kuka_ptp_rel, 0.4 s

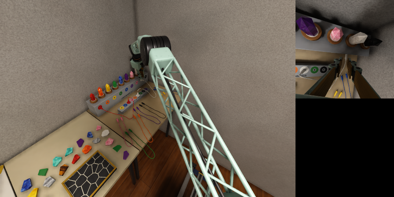R joints -15 66 45 -15 53 -30, 1174 228 147, 33 -12 -93, 73 -59 34, 22. Torso joints 155. Base. Head -2 40. Camera 65 207 775, 77 -3 -64, -4 -100 0

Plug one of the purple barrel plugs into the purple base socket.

PTP_REL {A1 -0.95, A2 -7.40, A3 15.56, A4 4.03, A5 -4.40, A6 6.48}
